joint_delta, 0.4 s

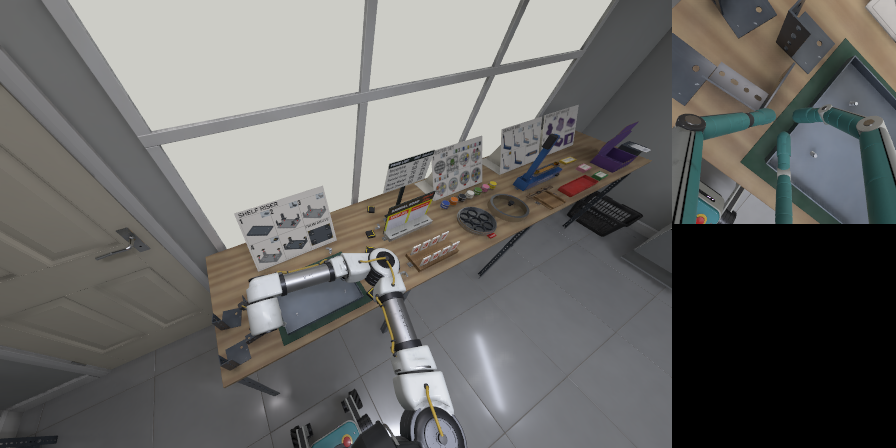R joints 101 22 -81 108 -107 93 -20, 541 53 108, 38 7 -92, 23 -97 2, 21, tips 0 -17 199, 14 9 199, -15 8 200. Torso joints 239. Base. Camera 174 -42 956, 59 -29 -75, -44 -90 0

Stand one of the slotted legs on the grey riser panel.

R578226365260559596773499i500500500m500500500 B500500500
